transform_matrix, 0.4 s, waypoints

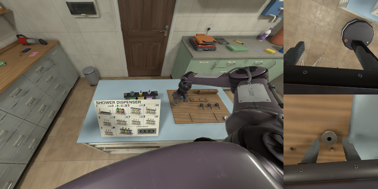R 479 -458 51, 1 0 -100, 18 98 0, 49. L 326 483 458, 0 0 -100, 0 -100 0, 110. Base. Head -17 52. Camera 127 -23 753, 59 -18 -79, -30 -95 0
right matrix: -0.984 0.178 0.008 0.479 0.178 0.984 0.003 -0.458 -0.007 0.004 -1.000 0.051; gripper: 0.049
left matrix: 1.000 0.000 -0.002 0.326 0.000 -1.000 -0.001 0.483 -0.002 0.001 -1.000 0.458; gripper: 0.110
base: 0.000 0.000 0.000
head: -0.304 0.906

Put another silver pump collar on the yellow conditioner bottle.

right matrix: -0.984 0.178 0.008 0.477 0.178 0.984 0.003 -0.460 -0.007 0.005 -1.000 0.027
head: -0.301 0.906
